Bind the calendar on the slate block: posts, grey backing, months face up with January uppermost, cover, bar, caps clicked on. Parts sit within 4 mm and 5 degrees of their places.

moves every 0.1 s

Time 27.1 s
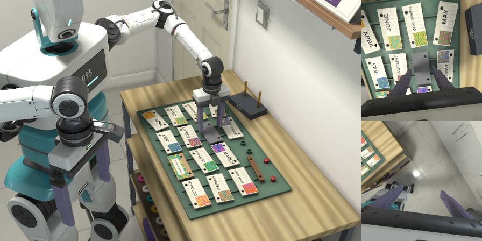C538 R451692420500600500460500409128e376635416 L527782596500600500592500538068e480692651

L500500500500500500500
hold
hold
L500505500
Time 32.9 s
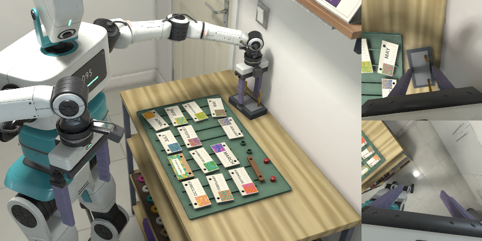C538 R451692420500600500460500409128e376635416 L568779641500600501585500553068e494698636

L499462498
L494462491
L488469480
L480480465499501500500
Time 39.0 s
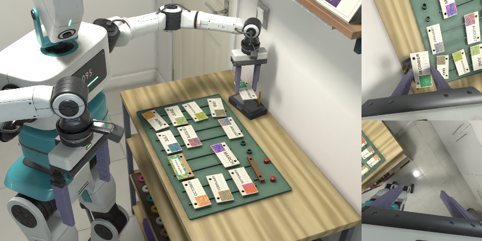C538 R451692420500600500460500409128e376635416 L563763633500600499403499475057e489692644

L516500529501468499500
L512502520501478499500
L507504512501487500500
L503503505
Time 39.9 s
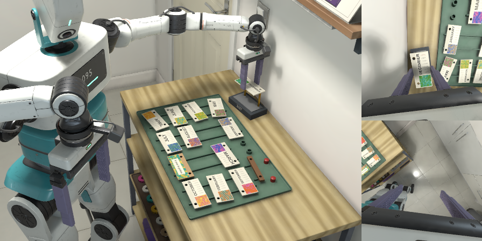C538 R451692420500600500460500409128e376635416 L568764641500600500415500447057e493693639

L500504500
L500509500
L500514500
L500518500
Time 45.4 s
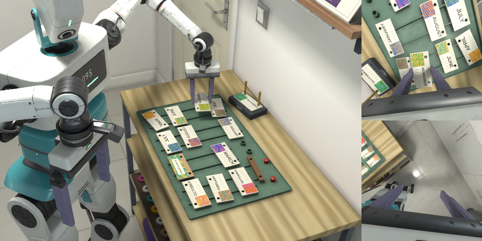C538 R451692420500600500460500409128e376635416 L521776631500600500400500497057e462671660

L528483506500544500500
L528485506500545500500
L528486505500545500500
L528487505501545499500
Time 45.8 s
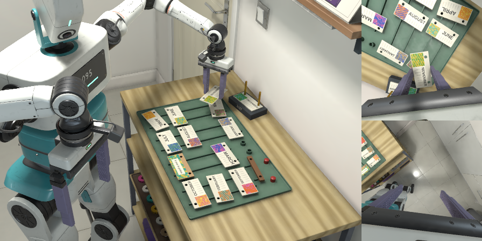C538 R451692420500600500460500409128e376635416 L533769633499600499420500560057e466677659

L528489506501545499500
L528490506500545500500
L528492506500545500500
L528493506500545499500
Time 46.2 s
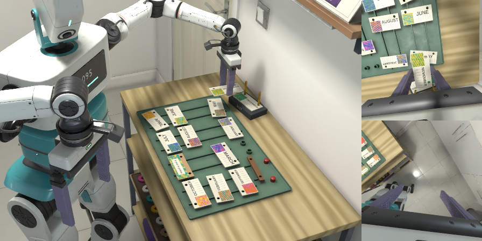C538 R451692420500600500460500409128e376635416 L545765636499600500476500597057e473684656

L528493506500545499500
L528494506501545499500e520514486
L528496506501545499500e521511484
L528498506501545500500e522510481
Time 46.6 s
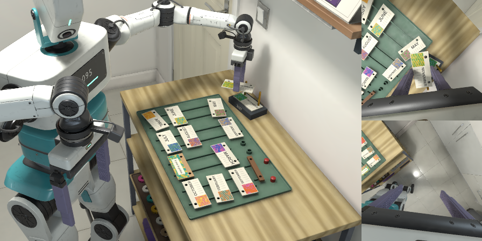C538 R451692420500600500460500409128e376635416 L558763639500600500542500591057e482690650

L526500506500544500500
L525502505500541499500
L519503504501530499500
L512503503501519499500
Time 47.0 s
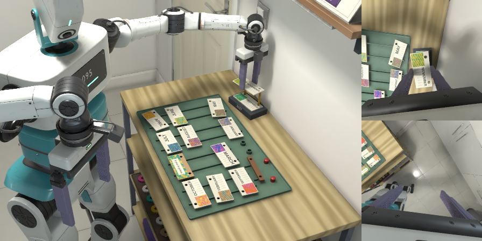C538 R451692420500600500460500409128e376635416 L567764640500600500582500557057e491694641

L506502502500510500500
hold
hold
hold
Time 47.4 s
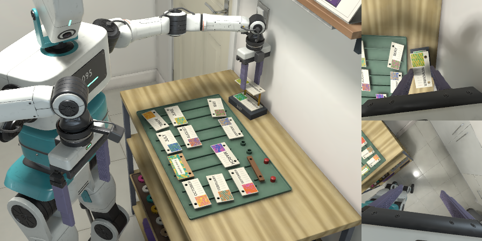C538 R451692420500600500460500409128e376635416 L568764641499600500585501553057e493694639

L499504500
L499508500500499499500
L500512500
L500516500
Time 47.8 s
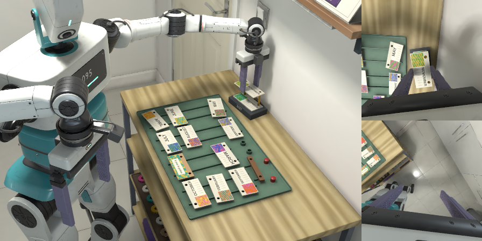C538 R450692420500600500460500409128e376635416 L568768641500600500584500554057e492695639

L500525500
L500531500
L500528500
L500520500
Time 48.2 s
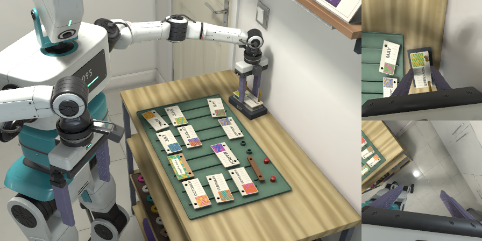C538 R451692420500600500460500409128e376635416 L568780641500600500584500553057e493699637

L501511500
L500505500501500500511
hold
L500500500
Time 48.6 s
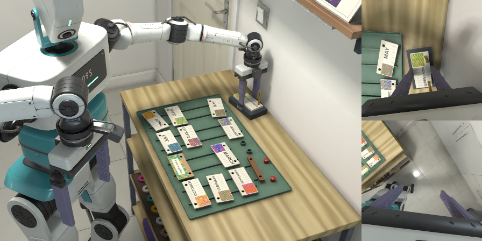C538 R451692420500600500460500409128e376635416 L568782641500600501585499553057e494701636

hold
hold
hold
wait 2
L500493500
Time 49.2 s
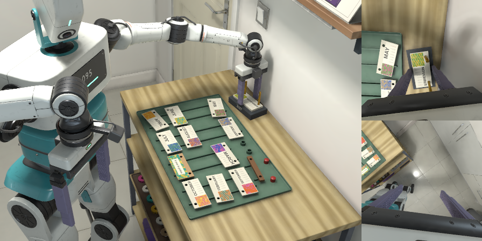C538 R451692420500600500460500409128e376635416 L568782641500600501585500553068e494701636

L500485500
L500473500
L499465498
L495465491500501500500
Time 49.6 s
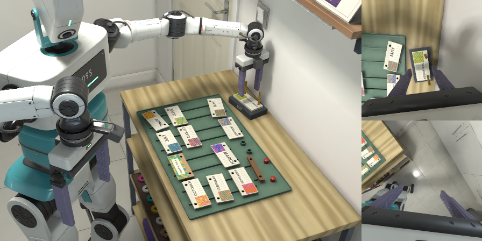C538 R451692420500600500460500409128e376635416 L567769640501600501585499553068e492696639

L490472479
L484481464499502501500
L478489452499503501500
L475496447500503501500
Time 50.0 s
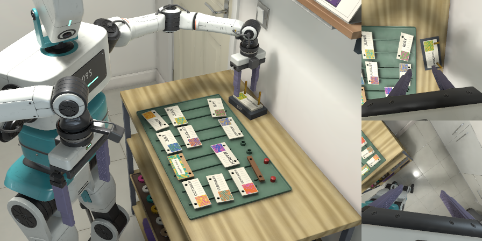C538 R451692420500600500460500409128e376635416 L560762623501600501587499550068e488693644

L475501445500502500500
L475504444499502500500
L474506444499503501500
L475508444499503501500
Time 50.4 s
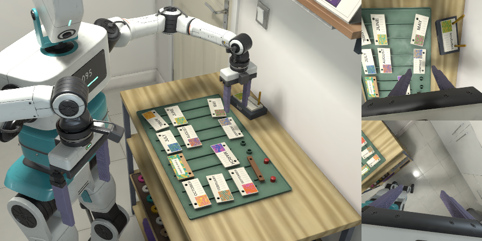C538 R450692420500600500460500409128e376635416 L549763599501600501588499547068e488695644

L475509445499503501500
L475510445499503501500
L475510445500503501500
L475510445500503500500
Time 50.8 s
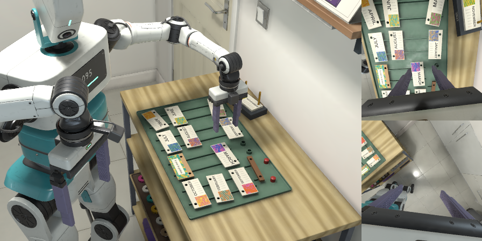C538 R451692420500600500460500409128e376635416 L538768575500600501590499543068e493701637

L475511446499503500500
L475512446499503500500
L476512446
L476513446500502501500
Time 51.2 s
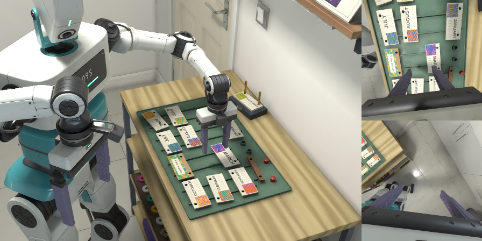C538 R451692420500600500460500409128e376635416 L528773551500600500592499540068e500709623

L476513446499503501500
L475514446499503500500
L476514448500503500500
L478514452500503500500
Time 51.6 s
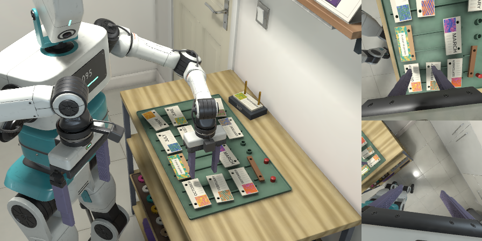C538 R451692420500600500460500409128e376635416 L517779528500600501594500535068e504716603

L481513459
L487510471499501500500
L493506483499501500500
L497503493
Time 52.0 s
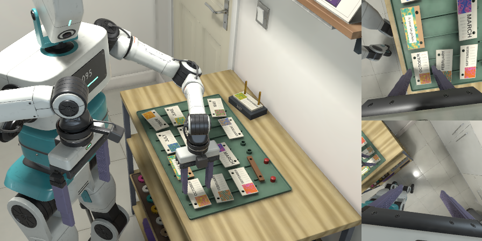C538 R451692420500600500460500409128e376635416 L512783516500600500594500534068e504719591

L499501498
hold
hold
L500505500
L501509501
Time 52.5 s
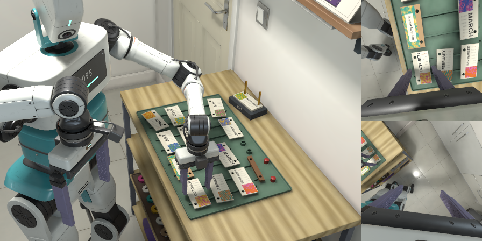C538 R451692420500600500460500409128e376635416 L512784516500600500594500534068e504720591

L501511501
L501510500
L500506500
L500502500
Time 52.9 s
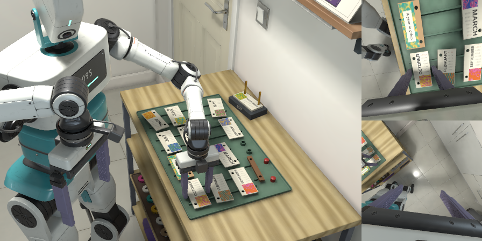C538 R451692420500600500460500409128e376635416 L513788516500600500594500534068e503721591

hold
L500500500500500499484
hold
L500501500
